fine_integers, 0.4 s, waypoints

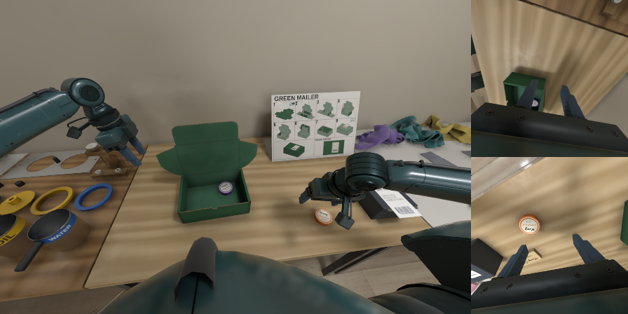R 326 -314 102, 26 -6 -96, 24 97 1, 88. L 530 226 192, -1 -19 -98, 100 -2 0, 45. Base. Head -10 43. Camera 111 -15 535, 72 -13 -68, -18 -98 0
32596,-31388,10239,3520,28465,-337,8844,52994,22615,19222,21475,20993,-2056,4543,0,0,0,-1760,7502

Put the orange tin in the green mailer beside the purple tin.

30656,-35193,5997,3835,28585,-417,8844,52999,22622,19224,21477,20998,-2043,4543,3,4,0,-1734,7490
